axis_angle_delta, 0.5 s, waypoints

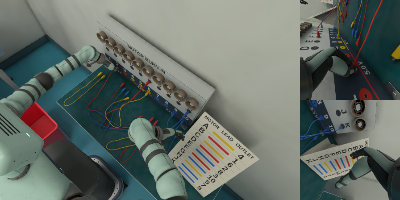R 458 -298 286, -10 -56 -82, 98 -18 0, 81, tips 13 -10 103, 18 89 104, 3 90 105. L 667 285 67, 57 1 -82, -1 100 1, 1, tips 16 -29 104, 14 -48 105, 5 -38 52. Base. Camera 230 -334 1075, 36 27 -89, 66 -75 4

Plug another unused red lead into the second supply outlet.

right position: 0.2 0.1 -0.1; rotation: -0.67 0.74 0.06 0.1; thumb: 0.0 0.0 0.0; index: 0.0 0.0 0.0
left position: -0.4 0.1 0.0; rotation: -0.19 -0.61 0.77 0.4; gripper: 0.0; thumb: 0.1 -2.7 -1.3; index: 0.4 2.7 -1.5; middle: 0.0 0.0 0.0
base: 0.0 0.0 0.0
